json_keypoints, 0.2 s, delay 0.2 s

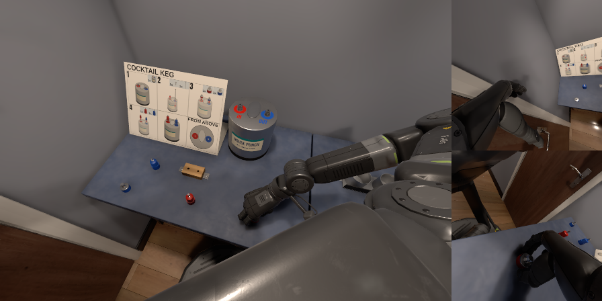R 188 -194 19, 0 0 -100, 6 100 0, 39, tips 15 20 124, 24 74 125, 6 74 125, -10 40 66, -22 39 59. L 342 354 612, 0 0 -100, -100 0 0, 96, tips 15 12 123, 21 -106 124, 4 -106 125, -13 -107 122, -28 -104 102. Base. Head -23 54. Camera 56 -29 661, 53 -23 -81, -40 -92 0
{"right": {"points": [188.2, -193.5, 139.0, 186.5, -223.2, 19.0, 190.0, -164.2, 19.0], "thumb": [15.1, 19.8, 124.1], "index": [23.8, 74.0, 125.0], "middle": [5.8, 73.7, 125.1], "ring": [-10.0, 40.2, 65.8], "little": [-21.8, 39.3, 59.4]}, "left": {"points": [342.2, 353.4, 732.2, 284.0, 353.7, 612.3, 400.0, 353.7, 612.1], "thumb": [15.0, 12.0, 123.1], "index": [21.1, -105.7, 124.2], "middle": [4.0, -106.2, 125.3], "ring": [-12.6, -106.9, 121.5], "little": [-28.2, -104.4, 102.2]}, "base": [0.0, 0.0, 0.000], "head": [-0.408, 0.950]}

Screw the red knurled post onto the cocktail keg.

{"right": {"points": [188.2, -193.5, 139.0, 186.7, -218.5, 19.0, 189.7, -168.9, 18.9], "thumb": [15.1, 23.9, 124.1], "index": [23.8, 69.0, 125.0], "middle": [6.7, 67.6, 125.1], "little": [-21.5, 39.3, 59.5]}, "left": {"points": [342.3, 353.4, 732.1, 284.2, 353.7, 612.2, 400.2, 353.6, 612.1]}, "base": [-0.2, 0.1, 0.000]}
